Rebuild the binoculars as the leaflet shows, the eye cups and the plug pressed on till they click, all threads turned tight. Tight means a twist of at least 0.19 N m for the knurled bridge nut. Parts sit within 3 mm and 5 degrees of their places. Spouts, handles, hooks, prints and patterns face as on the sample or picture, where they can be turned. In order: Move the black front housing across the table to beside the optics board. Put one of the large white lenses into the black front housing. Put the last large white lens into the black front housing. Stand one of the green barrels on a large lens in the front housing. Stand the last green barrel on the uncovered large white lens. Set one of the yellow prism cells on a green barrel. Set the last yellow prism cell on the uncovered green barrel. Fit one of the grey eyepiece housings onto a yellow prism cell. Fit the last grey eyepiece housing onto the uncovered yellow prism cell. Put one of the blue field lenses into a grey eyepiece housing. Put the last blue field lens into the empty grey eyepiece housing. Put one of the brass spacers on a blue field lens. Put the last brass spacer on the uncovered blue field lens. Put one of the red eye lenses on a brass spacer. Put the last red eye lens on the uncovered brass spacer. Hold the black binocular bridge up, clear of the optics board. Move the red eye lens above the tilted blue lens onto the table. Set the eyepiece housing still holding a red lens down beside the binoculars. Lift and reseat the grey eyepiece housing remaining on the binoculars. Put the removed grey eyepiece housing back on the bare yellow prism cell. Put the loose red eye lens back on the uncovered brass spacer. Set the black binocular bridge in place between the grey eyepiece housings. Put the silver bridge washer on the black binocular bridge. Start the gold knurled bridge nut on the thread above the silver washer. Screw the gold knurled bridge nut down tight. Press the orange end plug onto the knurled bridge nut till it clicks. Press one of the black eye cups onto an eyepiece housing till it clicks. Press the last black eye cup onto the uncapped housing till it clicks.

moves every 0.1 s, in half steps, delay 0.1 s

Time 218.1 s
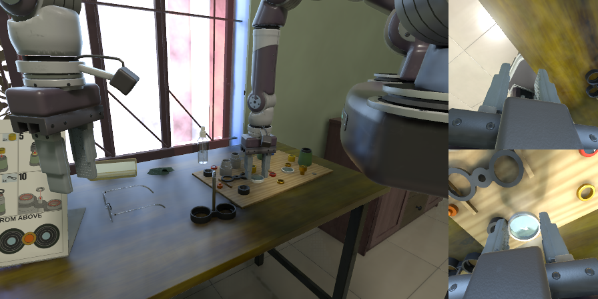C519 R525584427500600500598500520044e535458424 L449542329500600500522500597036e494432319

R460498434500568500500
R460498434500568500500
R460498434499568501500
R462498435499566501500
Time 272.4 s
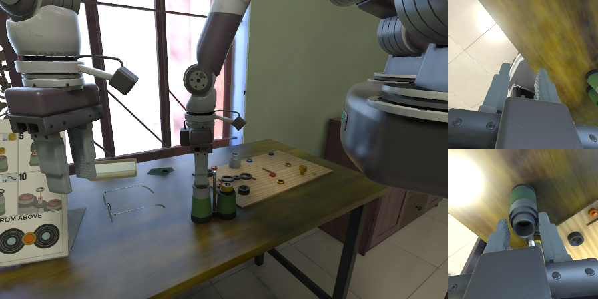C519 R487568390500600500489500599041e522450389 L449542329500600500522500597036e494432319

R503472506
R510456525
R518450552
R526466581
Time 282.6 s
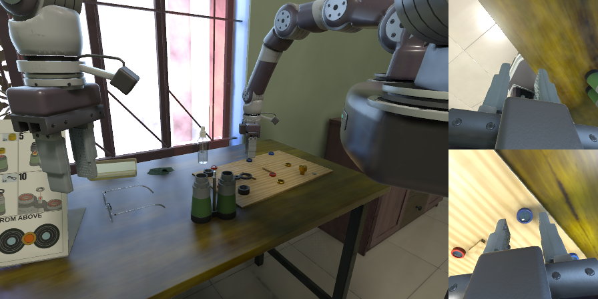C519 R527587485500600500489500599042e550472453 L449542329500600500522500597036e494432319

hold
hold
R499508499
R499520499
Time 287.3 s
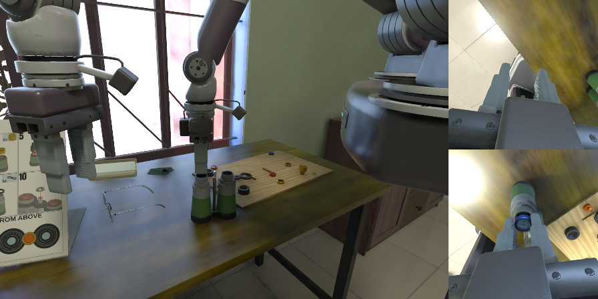C519 R487562390500600500489500599022e525446389 L449542328500600500522500597036e494432319

hold
hold
R503506500
R504512498
R504514501
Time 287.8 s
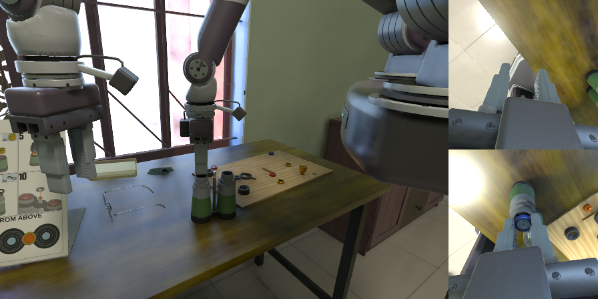C519 R487563390500600500489500599022e524446389 L449542329500600500522500597036e494432319

R501510501500500500514
hold
R503500500
hold
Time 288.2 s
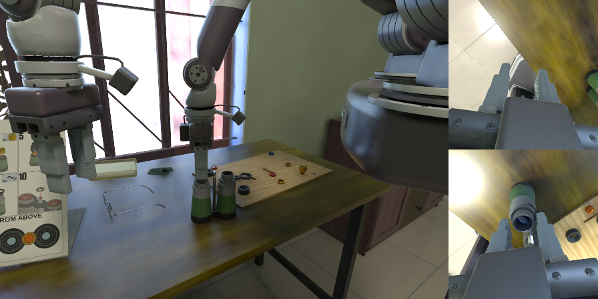C519 R487565390500600501489500599036e524448389 L449542329500600500522500597036e494432319

R504496501
R503486503
R506474508
R517468526
R530470550
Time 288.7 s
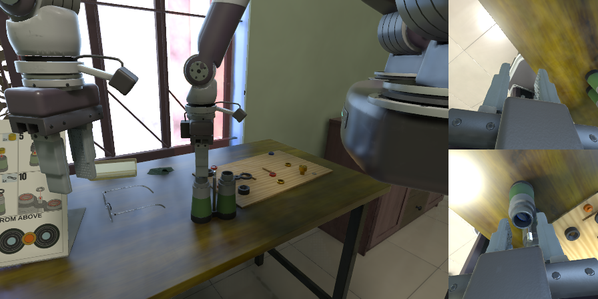C519 R488562390500600501489500599036e525446390 L449542328500600500522500597036e494432319

R544484576
R553500593500500500504
R558512599
R558518602500500500500
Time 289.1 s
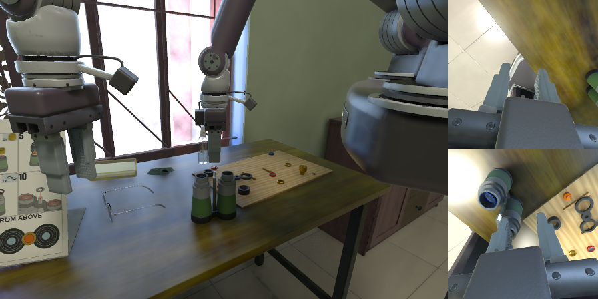C519 R496559404500600500489500599040e529441399 L449542329500600500522500597036e494432319

R557522601
R557524598
R559526598
R557526598
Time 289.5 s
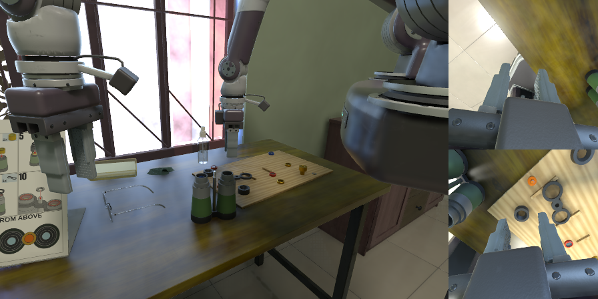C519 R507564425500600500489500599040e533442415 L449542329500600500522500597036e494432319

R557526598
R557526598
R557524598
R557526601
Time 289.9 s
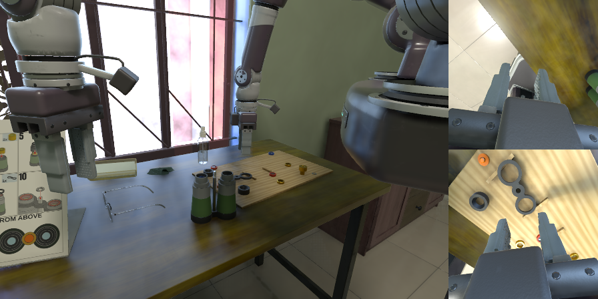C519 R518569446500600500489500599040e539447431 L449542329500600500522500597036e494432319

R557526601
R557526601
R557524598
R557524598
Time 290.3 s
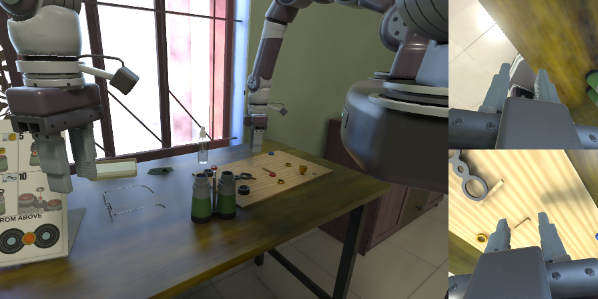C519 R530575467500600499489500599040e549454445 L449542329500600500522500597036e494432319

R555524600
R555526600
R555526597
R552524591
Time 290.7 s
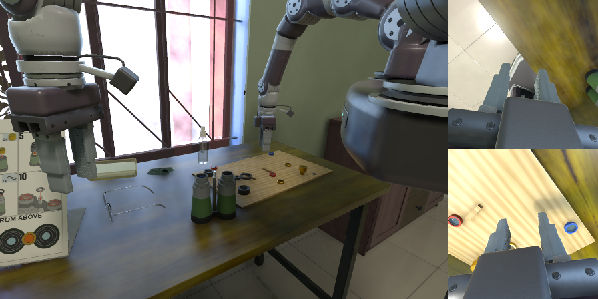C519 R541580487500600500489500599040e559463456 L449542329500600500522500597036e494432319

R544520579
R535518562
R521516539
R509516519
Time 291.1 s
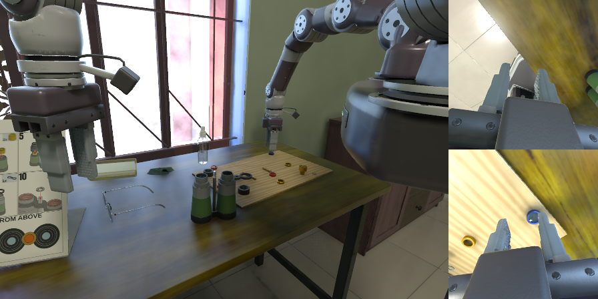C519 R551585504500600500489500599040e567474462 L449542329500600500522500597036e494432319

R503510506
hold
hold
hold
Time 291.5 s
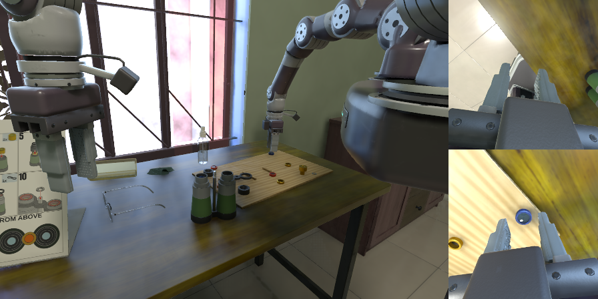C519 R552587507500600500489500599040e568478463 L449542329500600500522500597036e494432319

hold
hold
R498496496
hold
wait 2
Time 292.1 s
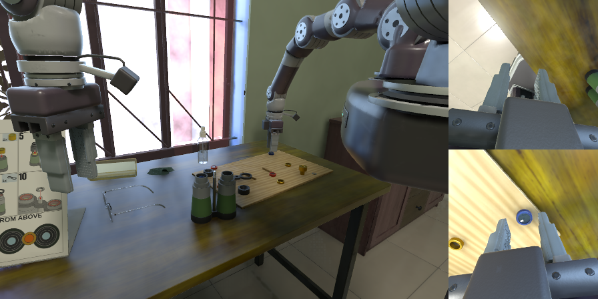C519 R552587507500600501489499599040e568477463 L449542329500600500522500597036e494432319

R501508499
R503518500499500501500
R503522500
R500516500
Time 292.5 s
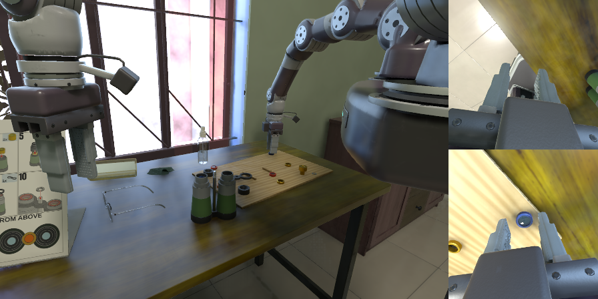C519 R552590507500600500489500599040e568480463 L449542329500600500522500597036e494432319

R501508499
hold
hold
R500496497500500500460
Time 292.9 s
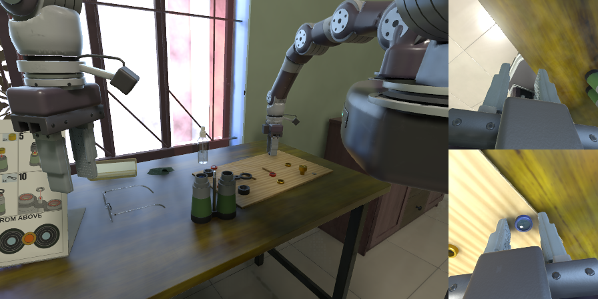C519 R552592507500600500489500599040e568482463 L449542329500600500522500597036e494432319

hold
hold
R501498499
R501496499
R500484497
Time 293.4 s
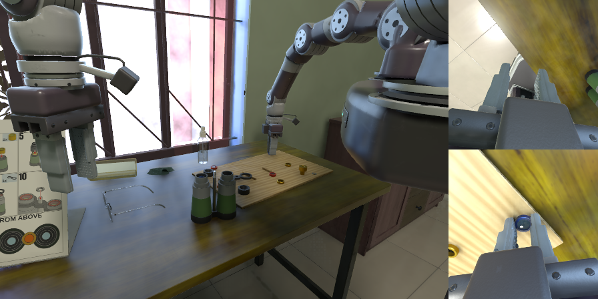C519 R552592507500600500489500599022e568482463 L449542329500600500522500597036e494432319

R498470490
R489460468
R476456440
R464460415
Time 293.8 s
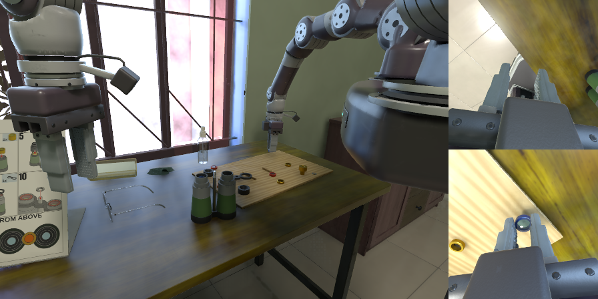C519 R551587504499600500489500599022e567476463 L449542329500600500522500597036e494432319

R457466398
R456472391
R456472391
R456472391
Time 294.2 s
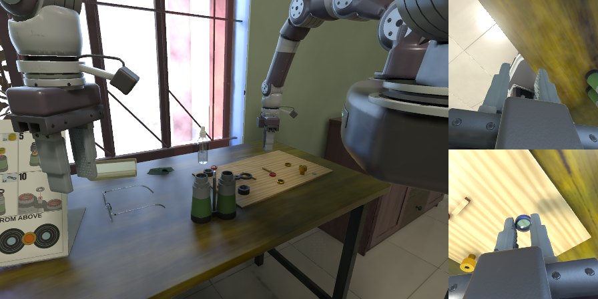C519 R543580486500600501489499599022e559462455 L449542329500600500522500597036e494432319

R456472389
R456474389
R456474391499500499500
R456474391
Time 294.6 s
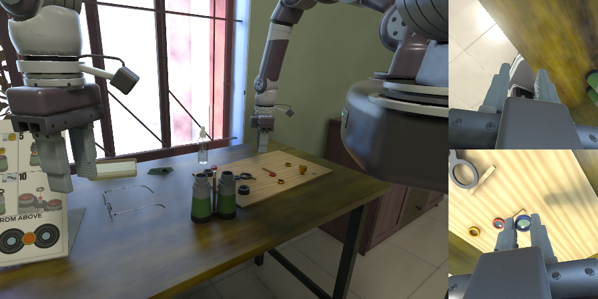C519 R533575463500600501489499599022e550452444 L449542329500600500522500597036e494432319

R456472394
R456472391
R456474391
R456474391
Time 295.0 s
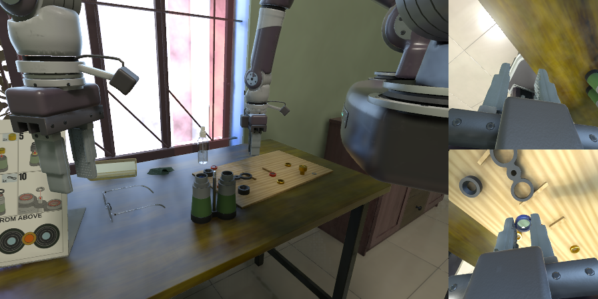C519 R524569442500600501489499599022e541445429 L449542329500600500522500597036e494432319

R456474391
R457474393499500501500
R456474394
R457474396
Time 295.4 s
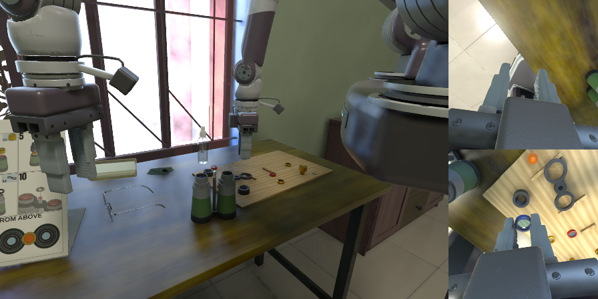C519 R514564419500600501489499599022e535440411 L449542329500600500522500597036e494432319

R458476401
R464484415
R473494432
R484506461
